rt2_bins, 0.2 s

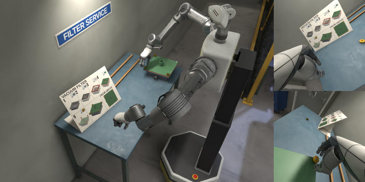R 613 -207 119, 1 -1 -100, 30 95 0, 36, tips 14 25 134, 25 77 136, 7 77 135, -11 43 71. L 422 503 174, 0 0 -100, -100 0 0, 9, tips 16 -33 134, 16 -69 135, 7 -47 80, -11 -44 71. Base. Camera -51 1210 1250, 34 -65 -68, -88 -47 0

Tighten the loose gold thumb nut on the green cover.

0 128 128 127 128 128 217 168 128 128 128 128 128 128 128 128 128 128 128 128 128 128 128 128 128 128 232 128 128 128 128 128 128 128 128 128 128 128 128 128 128 128
